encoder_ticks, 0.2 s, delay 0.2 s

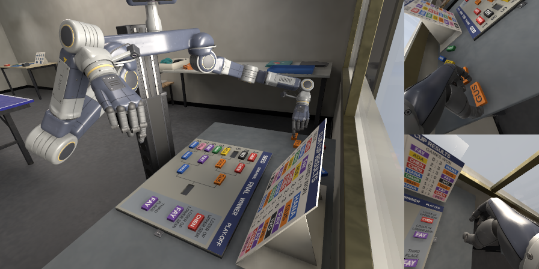R joints 70 72 -35 114 70 -114 21, 400 -350 335, 0 0 -100, 100 -1 0, 17, tips 15 24 124, 15 69 125, 7 43 74, -10 40 66, -22 39 60. L joints 72 69 -88 42 111 -85 -106, 439 489 21, 0 0 -100, -30 95 0, 46, tips 15 -5 124, 15 -88 126, 6 -44 74, -10 -41 66, -22 -39 60. Torso joints 556. Base. Camera 838 -554 546, -65 62 -44, 71 70 -7
2850,2862,1650,3347,2850,753,2284,17,15,24,124,15,69,125,7,43,74,-10,40,66,-22,39,60,2862,2837,1048,2531,3307,1081,840,46,15,-5,124,15,-88,126,6,-44,74,-10,-41,66,-22,-39,60,556,0,0,2048

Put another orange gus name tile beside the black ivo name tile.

2850,2862,1650,3347,2850,753,2284,17,15,25,124,16,68,125,7,44,74,-10,40,66,-21,40,59,2851,2817,1053,2502,3301,1091,819,38,15,-12,124,15,-83,126,6,-44,75,-10,-40,66,-21,-39,60,556,0,0,2048
